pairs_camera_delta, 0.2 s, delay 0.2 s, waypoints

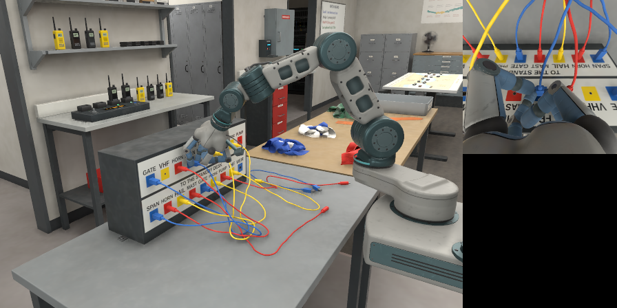R -103 30 1140, -42 72 55, -90 -26 -35, 27, tips 0 -25 127, -23 0 98, 0 22 157, -21 0 156. Base. Camera 571, -2 -95 -31

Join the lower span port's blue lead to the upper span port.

position x=+2 y=+0 z=-1 rotation rx=-0.5 ry=+0.3 rz=-0.7 grip=+9 thumb thumb_x=+0 thumb_y=+0 thumb_z=+0 index index_x=+0 index_y=+0 index_z=+0 middle middle_x=+0 middle_y=+9 middle_z=-2 ring ring_x=-10 ring_y=+0 ring_z=-2 | base forward=+0 left=+0 turn_left=+0.0
